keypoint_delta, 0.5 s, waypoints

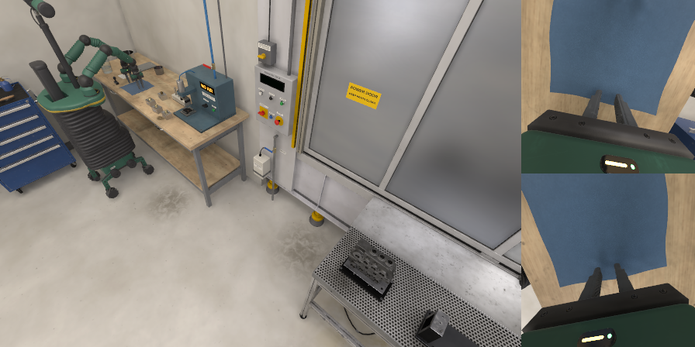R -1245 1309 2508, 0 100 0, 65 0 76, 29. L -1399 1309 2644, 0 100 0, -65 0 -76, 29. Base. Camera 1442, -1 72 69, 100 1 0

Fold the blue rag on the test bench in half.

R500520500500500500501500500 L500521499499500502500499502 B500500500
